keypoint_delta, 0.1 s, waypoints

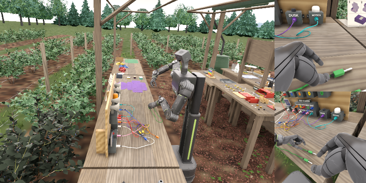R 257 719 2126, 40 66 -64, -91 17 -39, 11, tips 13 22 104, 13 56 105, 6 36 63, -8 34 56, -18 33 50. L 203 893 1893, -13 74 66, 98 -1 21, 11, tips 13 -22 104, 13 -56 105, 5 -36 63, -8 -34 56, -18 -33 50. Base. Camera 1739, 2 35 94, 100 -5 0

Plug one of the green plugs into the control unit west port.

R500501501504497500496499496t500500500i500500500m500500500r500500500l500500500 L496505519501499501501499501t500501500i499500500m500500499r500500500l499500499 B500500499
